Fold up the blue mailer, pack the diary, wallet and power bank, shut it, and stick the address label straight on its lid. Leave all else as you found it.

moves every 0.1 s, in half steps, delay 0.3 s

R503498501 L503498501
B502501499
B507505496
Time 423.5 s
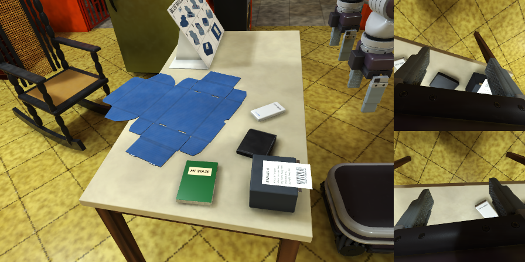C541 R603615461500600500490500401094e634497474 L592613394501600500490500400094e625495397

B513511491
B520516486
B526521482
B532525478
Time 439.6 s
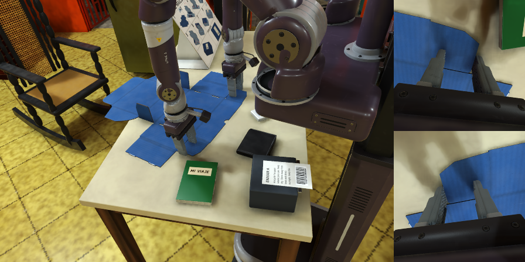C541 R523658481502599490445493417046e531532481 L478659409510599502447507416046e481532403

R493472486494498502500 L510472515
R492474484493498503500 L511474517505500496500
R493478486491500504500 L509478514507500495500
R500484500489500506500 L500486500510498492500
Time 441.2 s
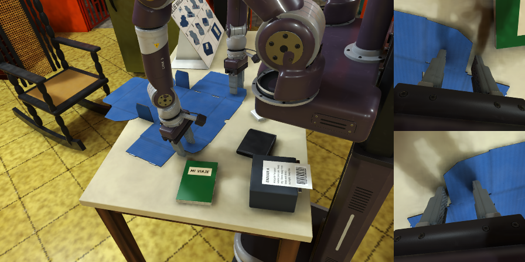C541 R523658481497598482445483418044e535534484 L478659409515598510447517417044e481533398

hold
R495498493495500504500 L507498506
R495494493493500505500 L505494507507498495500
R495486493491500505500 L507486508509498495500
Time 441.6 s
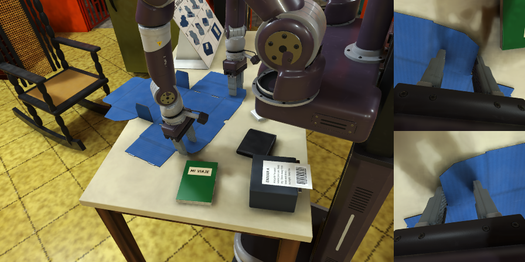C541 R523658481498598483445484418046e535533484 L478659409515598509447516417046e481534398

R494480489489502506500 L508480510510498492500
R493476488488502509500 L511476511514498491500
R492474484485502510500 L512474515515498490500
R489472481485502510500 L515474518515498490500
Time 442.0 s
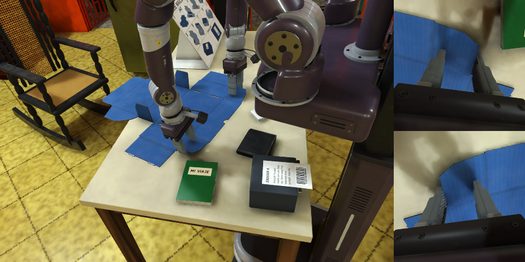C541 R522656480496598480446481418046e537532484 L478657410516598512448519417046e482532396

R486474475485502510500 L517474523514498491500
R484474474 L516474526511498494500
R482476468493500505500 L522474530509500495500
R473476457 L531476542
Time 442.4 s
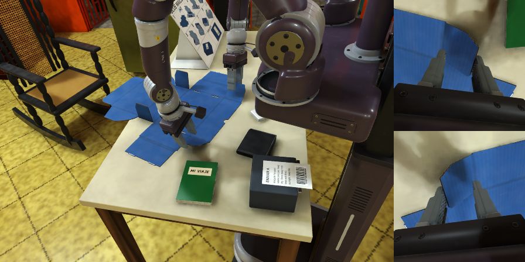C541 R520651478490595472446471421044e541528484 L480651412522595520450529418044e484528394

R467478446 L537478552
R465484441 L539484558
R465494441498500501488 L539494558500500500488
R472510453502500499500 L532510546498500501500
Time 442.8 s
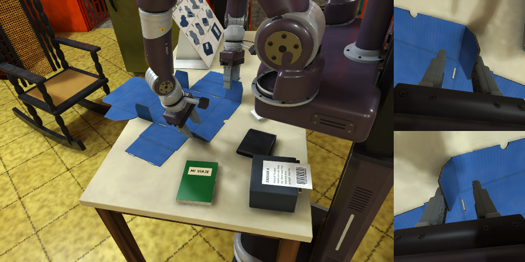C541 R515646470488594468447467422044e539525477 L485646420525594524451534420044e489525398

R482528468505500496482 L522528530497500503482
R489540483505500496500 L513540519495500504500
R495542491507500497500 L506542511493500505500
R498538494507500497500 L504536505493500505500
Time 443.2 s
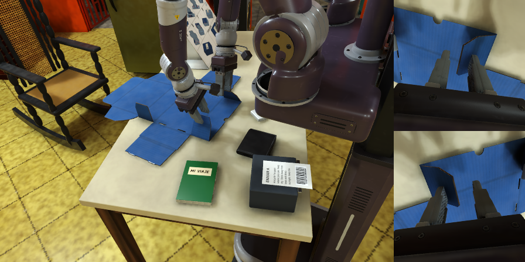C541 R508646459489595470447469421044e533527469 L492647431524595522450532419026e494527407

R500530494507500497500 L503528503494500507500
R500516496 L503516501
R502502499502500499504 L502504499499500503504
R502490499 L502490499
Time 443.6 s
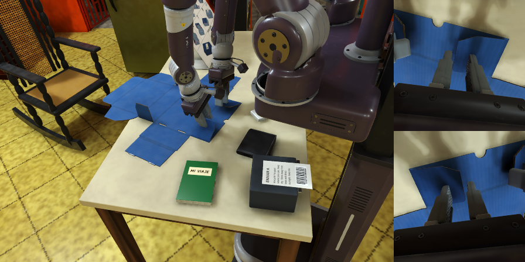C541 R507655457492596474446474420026e529533466 L494656434521596517449526418026e495533412

R502476499499498498514 L501476497499500498511
R504460505504498499500 L498460494498500501500
R508450510506500498504 L495450487495502504504
R516452520507500495500 L489452476493502505500
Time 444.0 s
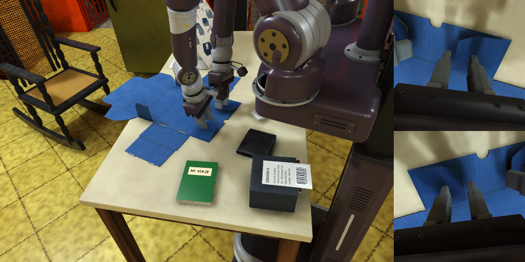C541 R507655457493597476446476420040e529531466 L494655434519597516449524417041e495531412

R523462532509500495500 L481462467491500505500
R527476543509498495500 L473476457491500504500
R530482546506498493500 L469482452491502504500
R525474540505500496500 L476474460493502505500
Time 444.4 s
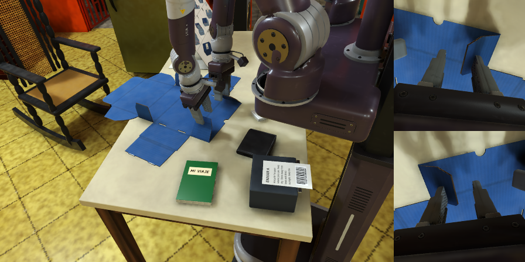C541 R509645460495598480446481418044e530521467 L492646430516598513448519417045e495521410

R517462534 L479462472
R510464556504500500500 L456464467500500504500
R506476583504500500500 L425478460500500504500
R499496601504500500500 L407496458500500504500
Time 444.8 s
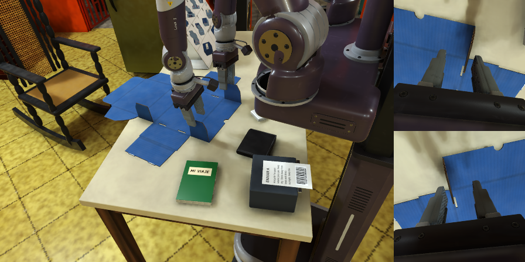C541 R514640469498599484445486417044e533515472 L486640422514599508447514416045e491514406

R495510607506500500500 L401510458498500505500
R496514608507500502500 L399514459498500505500
R498516608 L401516458498500507500
R499526601505500502500 L408526460498500507500
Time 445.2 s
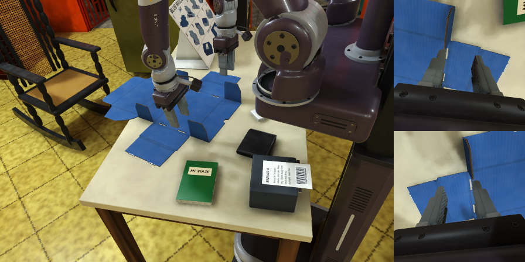C541 R515636487497599486446487417044e535514484 L469637414511599508447513417045e482515398

R499544590507500502500 L418542464498500507500
R502572561507500502500 L443570474498500507500
R503588531507500502500 L473588485
R504568511 L491568493500500504500
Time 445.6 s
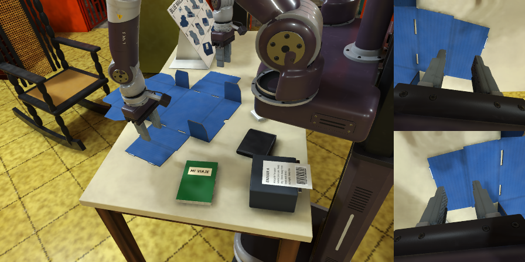C541 R514641509496599489446489417044e537523497 L449642406508599508446511416045e472524391

R503536503 L499538496
R504520500 L503522497
R502516499 L501516497
R502510499 L501510497
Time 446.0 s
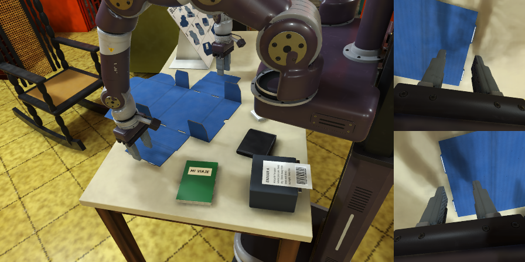C541 R514657515496600492446491416044e535535501 L443657403506600507446509417045e467536391

R500506500 L502504499
hold
hold
R495502493 L507502506
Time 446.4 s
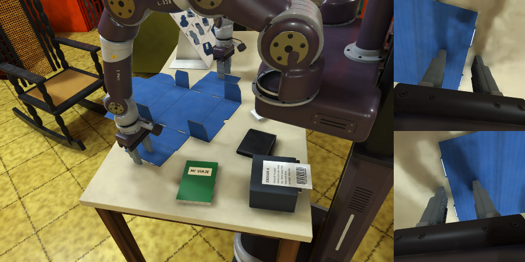C541 R514659515495600493446492416044e535537501 L443660403505600507446508416044e467538391

R491500486 L511500513
R489500483 L513500517
R491500482 L510500515
L506500511
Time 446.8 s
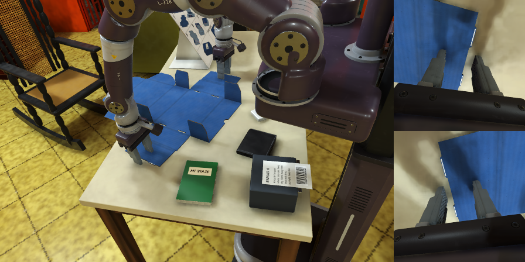C541 R513659514496600493446492416044e534537500 L444660404505600507446508416045e467538392

R497500493
hold
hold
R499498492 L507498506
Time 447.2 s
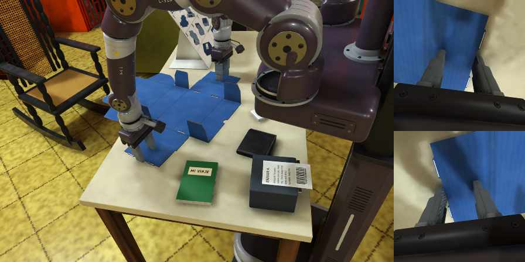C541 R512659513496600494446493416046e533537499 L445660406504600506446507416046e468538394

R499496492 L507496506504500499500
R499492492495500504500 L507492506506500498500
R499488492493500505500 L508488505507500495500
R498480490491498505500 L509480507509500495500
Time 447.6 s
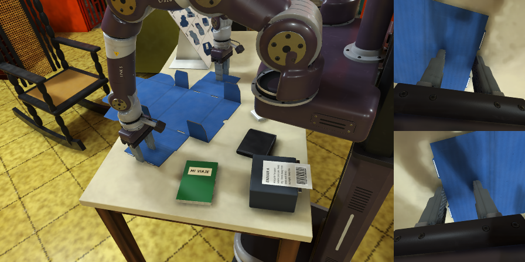C541 R512659513496600494446493416046e533536499 L445660406504600506446507416047e468537394

R495474487489498506500 L510474509510500492500
R493470481489500506500 L514470514510500492500
R489468476488500507500 L518468519512500491500
R488466473486498507500 L521466522514500491500
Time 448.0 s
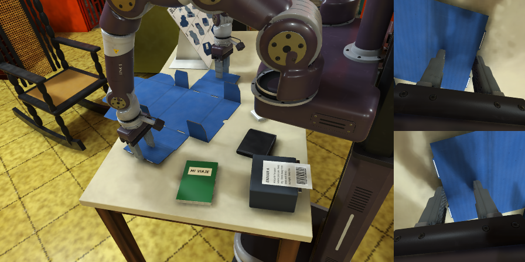C541 R512655513493599491446488417046e535533499 L445656406506599510446511417047e468534392

R485466471484498508500 L522468524515500490500
R484470470482498509500 L522470526517500487500
R488474473482500509504 L521476522517500487504
R500488494484500508500 L507488502513500489500
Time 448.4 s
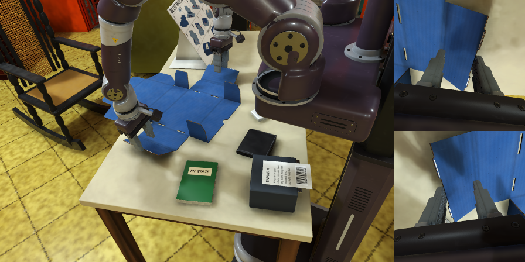C541 R510647510489598485447482417046e537527498 L447647409509598516446519418046e471528391

R516502520489500506505 L490502478508500493505
R522524530 L482526468
R521544528 L482544468
R513556517 L491554482
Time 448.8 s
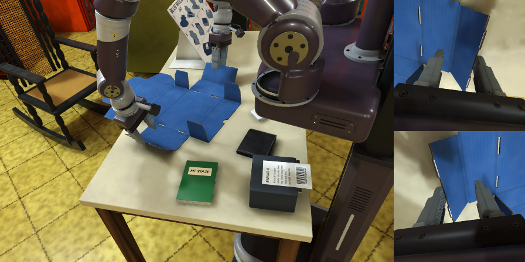C541 R510644509485596476448472419056e540527500 L447645409516596523447528420056e470528387

R503550503 L498550494
R497524493 L506526504
R495496487 L511496511
R494478483 L512476515
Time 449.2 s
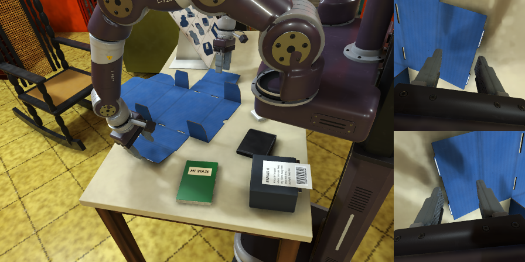C541 R512655513485596475448471420056e540537505 L445655406517596524448529420056e466538385

R490470480 L515470518
R486470473504500499500 L520470525496500501500
R484476468507498495493 L524476530493500505493
R480482469510498492500 L521482533490500508500
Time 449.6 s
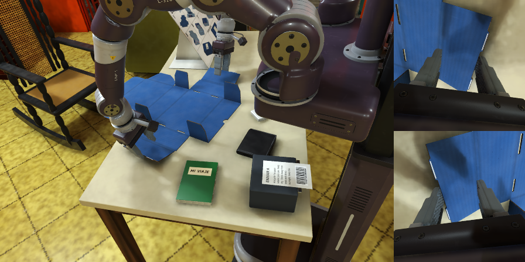C541 R511651511484596477448472420057e539533502 L446652408515596524448528420058e468534387

R482486468514500491489 L520486531486500507490
R484488470514500491500 L519488529486500507500
R486490473514500491490 L518490525486500509489
R490494478515500490500 L515494518485500510500
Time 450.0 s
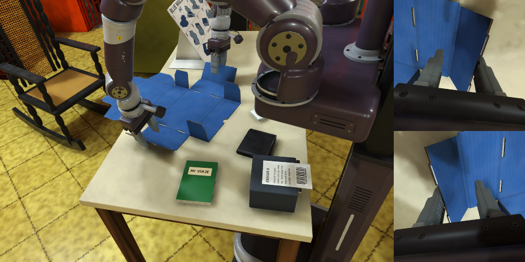C541 R507647505490598485446482417040e534527494 L450648414510598515447518417041e472528395

R494498485515500490486e484496480 L511498513486500509486e508492538
R500502494512498491500 L506500504488500507500
R503502503509498495483 L501502497491500505483
R505500509 L496502491
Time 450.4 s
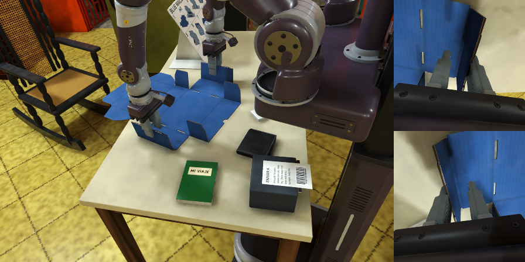C541 R504646500497600496445495416017e529525487 L453647418502600504446505416017e476525403

R505498507 L496500491
R503500501
hold
hold
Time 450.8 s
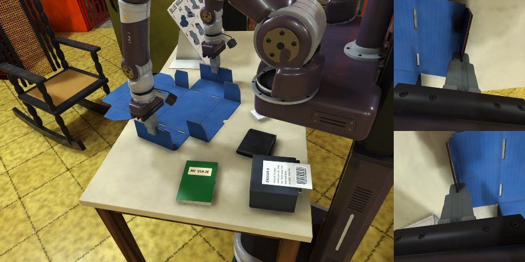C541 R505646502500600501446501416002e528525487 L452647416500600499445499416002e476525404

hold
R501486497 L500488500
R500474496 L503474501
R499466492 L506464504
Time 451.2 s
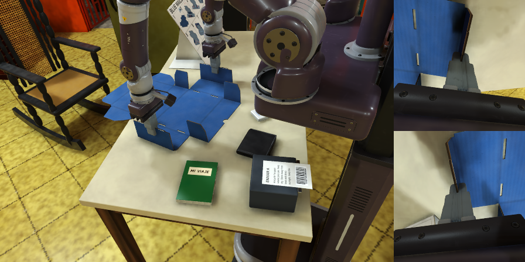C541 R505646502500600500445500416002e529525487 L452647416500600500445500416002e475525403

R496460491 L507460508
R493458486 L509458514
R488458479 L514458520
R485458471 L519458527
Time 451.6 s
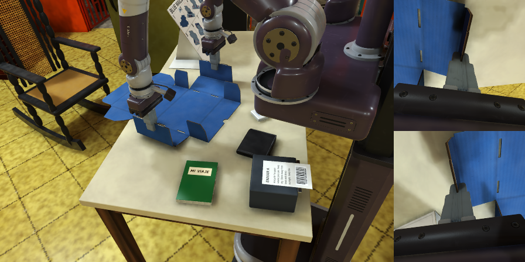C541 R505640501500600500445500416002e530519485 L452641417500600500445500416002e478519403

R481460467 L523460532
R480466463 L525464538
R476470458 L529470543
R471478451e484486470 L531478548e517492511
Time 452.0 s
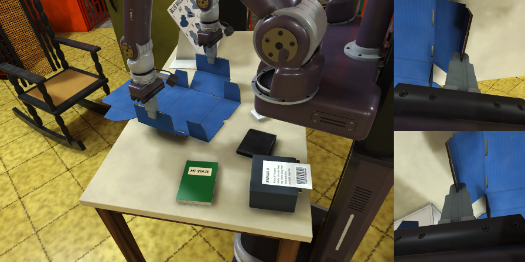C541 R502631496500600501445500416002e531513480 L456632422500600499445499416002e484513405

R472486453e489492483 L529486545e522494524
R492496484 L510494515
R515504518 L490502480
R527510537 L477510462
